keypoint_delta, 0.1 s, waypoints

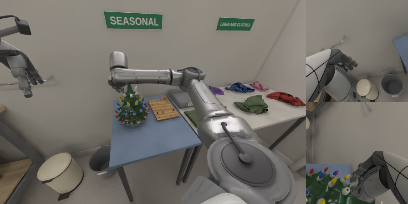R -203 294 588, 23 90 37, -85 1 52, 3, tips 17 40 134, 27 61 136, 7 58 134, -11 47 60. L -405 146 321, 0 100 0, 61 0 -80, 104, tips 9 10 133, 25 -112 135, 6 -113 135, -11 -113 131. Base. Head -37 33. Camera 589, 0 55 84, 100 0 0

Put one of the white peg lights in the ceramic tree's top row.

R503507503495500503503500498t498508498i497490497m500501501r500500500 L501500500 B500500500 E503501
